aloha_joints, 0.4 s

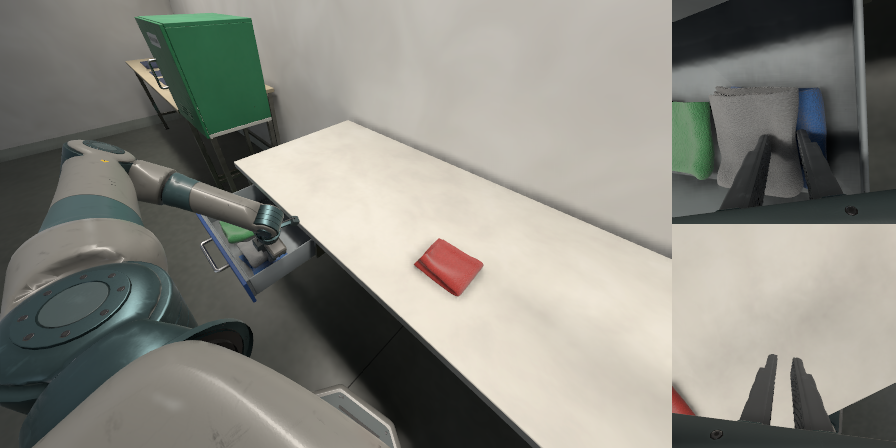R joints 129 62 -124 111 -74 85 -83, 527 -402 1002, 0 0 -100, -82 -58 0, 18. L joints 81 76 -119 127 47 -78 48, 404 508 708, 10 36 -93, -25 -89 -37, 34. Torso joints 640. Base. Head 32 46. Camera 122 43 1366, 59 37 -72, 53 -85 0
[1.408, 1.325, -2.070, 2.218, 0.817, -1.364, 0.843, 0.26, 2.252, 1.089, -2.171, 1.934, -1.286, 1.485, -1.447, 0.14, 0.640, 0.000, 0.000, 0.000, 0.559, 0.802]

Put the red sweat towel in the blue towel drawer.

[1.462, 1.345, -2.026, 2.308, 0.880, -1.462, 0.844, 0.26, 2.252, 1.089, -2.171, 1.934, -1.286, 1.485, -1.447, 0.14, 0.640, 0.000, 0.000, 0.000, 0.559, 0.802]
